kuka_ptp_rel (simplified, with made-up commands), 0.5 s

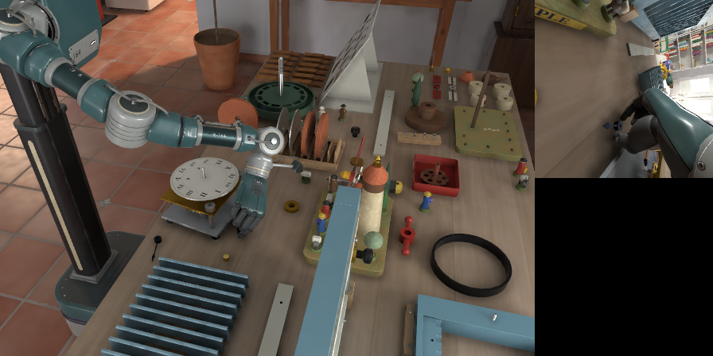R joints 67 15 -90 46 44 -103 90, 600 -224 815, -46 -21 -87, 41 -91 0, 12, tips 15 27 124, 15 66 126, 7 43 74, -9 40 66, -21 39 60. Torso joints 734. Base. Camera 888 -1004 1622, -21 76 -62, 97 25 -2

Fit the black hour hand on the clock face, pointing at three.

GRIP(0.0)
SET_thumb({thumb_x 0.2, thumb_y 4.6, thumb_z 0.0})
SET_index({index_x 1.0, index_y -5.9, index_z -0.6})
